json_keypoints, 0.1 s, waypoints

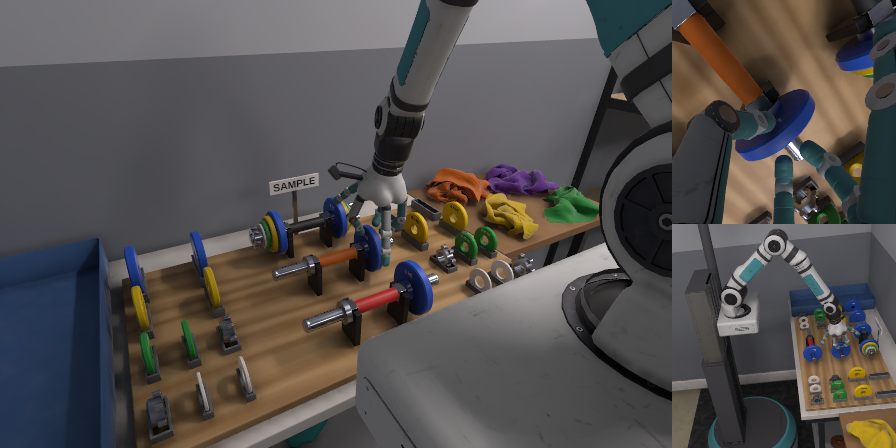R 593 -84 137, 21 3 -98, 1 -100 -2, 33, tips 0 -26 146, 103 -33 138, 14 19 146, -14 19 146, -103 -33 138. Base. Camera -9 324 561, 76 -41 -50, -46 -89 1
{"arm": {"points": [568.0, -87.6, 254.1, 592.9, -57.9, 137.5, 593.4, -111.0, 136.2], "thumb": [0.0, -26.4, 146.0], "index": [102.6, -33.0, 137.9], "middle": [13.7, 19.0, 145.9], "ring": [-14.1, 19.1, 145.8], "little": [-102.6, -33.0, 137.8]}, "base": [0.0, 0.0, 0.000]}

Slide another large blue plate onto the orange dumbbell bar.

{"arm": {"points": [576.6, -114.7, 264.2, 601.3, -85.1, 147.5, 601.8, -137.8, 146.1], "thumb": [0.0, -24.5, 147.1], "index": [111.4, -36.5, 130.4], "middle": [14.1, 19.3, 145.9], "ring": [-14.6, 19.7, 145.8], "little": [-111.5, -36.5, 130.4]}, "base": [-0.1, -0.6, 0.000]}
